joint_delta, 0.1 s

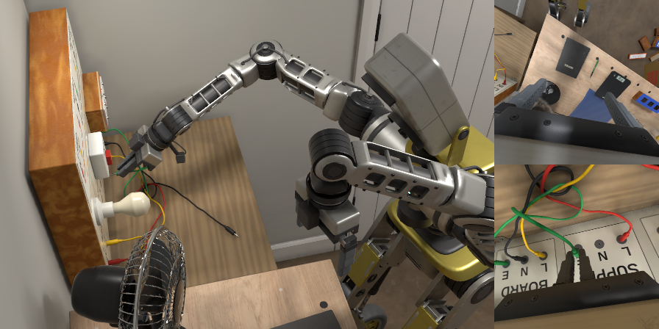R joints 108 75 -121 86 61 -36 47, 574 -524 110, 72 -22 -66, 29 96 0, 10. L joints 151 12 -132 48 -32 115 -153, 437 162 472, 0 0 -100, 0 100 0, 110. Torso joints 358. Base. Camera 870 705 1367, -33 -61 -72, -87 50 -2

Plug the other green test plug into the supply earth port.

R480483498475502521505490 L499499500499500500500500 B500500500
